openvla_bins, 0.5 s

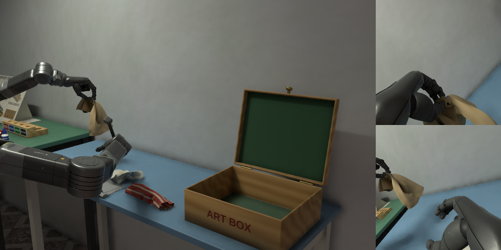R -330 89 1575, -74 26 62, 57 -23 79, 53, tips 15 13 124, 24 80 125, 7 81 125, -10 40 66, -21 39 59. L -424 -115 1727, 41 79 45, -75 58 -32, 1, tips 17 -41 122, 24 -58 125, 6 -57 125, -10 -43 56, -22 -41 51. Base. Camera 615, -1 -97 -25

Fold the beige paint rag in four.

127 122 145 144 131 153 144 128 127 128 128 128 128 128 128 128 128 128 128 128 128 128 117 96 105 128 132 129 1 128 128 128 128 128 128 128 128 128 128 128 128 128 128 128 128 128 128
